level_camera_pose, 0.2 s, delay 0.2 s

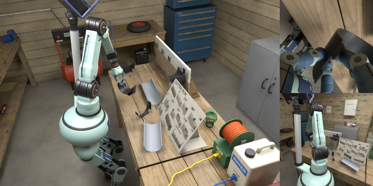R -206 908 1411, 21 97 -15, 78 -26 -57, 0, tips 0 -9 145, 6 4 146, -5 4 146. Base. Camera 1068, -4 58 81, 100 6 0
R449727603521597485578474443000t500500500i500500500m500500500 B500500500

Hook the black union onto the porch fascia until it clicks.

R449727603521597485578474443049t500532476i462477456m537476456 B500507500
